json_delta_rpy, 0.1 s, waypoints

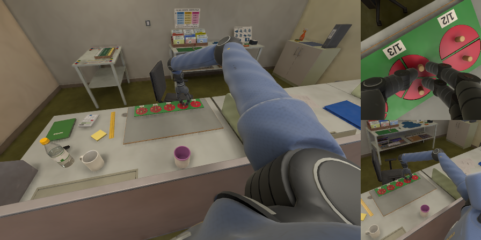R 911 -616 48, -6 -18 -98, -81 -56 16, 9, tips 0 -17 176, 15 17 179, -15 13 177. Base. Head -34 42. Camera 127 -54 716, 62 -41 -67, -55 -83 0

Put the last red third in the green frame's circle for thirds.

{"arm": {"position": {"x": -1.0, "y": 0.3, "z": 25.4}, "grip": 0.16, "thumb": {"thumb_x": 0.0, "thumb_y": -10.9, "thumb_z": 0.9}, "index": {"index_x": 0.0, "index_y": 7.8, "index_z": -0.4}, "middle": {"middle_x": 0.0, "middle_y": 12.4, "middle_z": 0.9}}, "base": {"forward": 0.0, "left": -0.1, "turn_left": 0.0}, "head": {"pan": 0.1, "tilt": -0.1}}
